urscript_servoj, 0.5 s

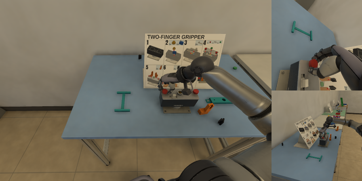R joints 147 96 46 119 -84 -68 -8, 423 -285 114, -2 -1 -100, 84 54 -2, 18, tips 11 23 104, 19 54 105, 4 54 106, -9 36 47. Torso joints 719. Base. Head -20 49. Camera 123 -30 539, 62 -22 -75, -34 -94 0
servoj([2.5713, 1.6779, 0.7953, 2.0762, -1.4634, -1.1870, -0.1312])
rq_move(198)
set_thumb([0.011, 0.023, 0.104])
set_index([0.019, 0.054, 0.105])
set_middle([0.004, 0.054, 0.106])
set_ring([-0.009, 0.036, 0.047])
set_torso([0.719])
set_base([0.000, 0.000, 0.0000])
set_head([-0.3501, 0.8504])

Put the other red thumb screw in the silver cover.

servoj([2.4758, 1.3937, 0.8045, 2.3043, -2.0226, -1.5708, 1.5618])
rq_move(244)
set_thumb([0.016, 0.033, 0.102])
set_index([0.019, 0.050, 0.104])
set_middle([0.005, 0.048, 0.103])
set_ring([-0.009, 0.035, 0.047])
set_base([0.000, 0.000, -0.0001])
